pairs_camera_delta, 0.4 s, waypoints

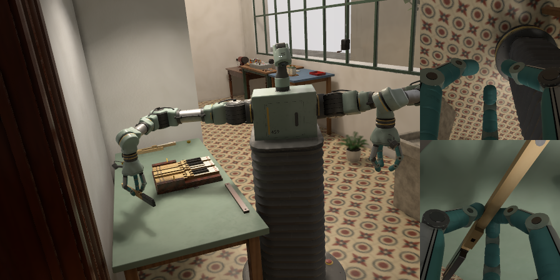R -318 224 1515, 10 95 31, 77 -27 58, 6, tips 0 -15 146, 6 7 143, -5 7 143. L 619 93 1241, 12 94 31, -92 22 -31, 31, tips 0 24 147, 20 -12 147, -21 -12 147. Base. Camera 771, -12 -94 -31

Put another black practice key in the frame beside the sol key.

R: position x=+59 y=-57 z=+148 rotation rx=-4.3 ry=-28.5 rz=-8.5 grip=-6 thumb thumb_x=+0 thumb_y=+19 thumb_z=-10 index index_x=-15 index_y=-12 index_z=-12 middle middle_x=+15 middle_y=-13 middle_z=-12 | L: position x=+0 y=+0 z=+0 rotation rx=-0.1 ry=+0.0 rz=+0.1 grip=-1 thumb thumb_x=+0 thumb_y=+0 thumb_z=+0 index index_x=+0 index_y=+0 index_z=+0 middle middle_x=+0 middle_y=+0 middle_z=+0
